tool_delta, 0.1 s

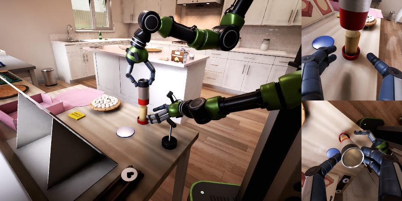R -27 216 648, 22 98 0, 97 -22 3, 43, tips 0 -31 145, 12 29 146, -12 29 146. L 20 366 635, -86 42 29, 32 0 95, 70, tips 0 44 145, 12 -43 146, -12 -43 146. Base. Camera 417, 1 42 91, 100 -3 0

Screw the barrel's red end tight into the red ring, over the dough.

R500500500500500500485t500513497i500491498m500491498 L489501501503515513501t500500500i500501500m500500500 B500500500
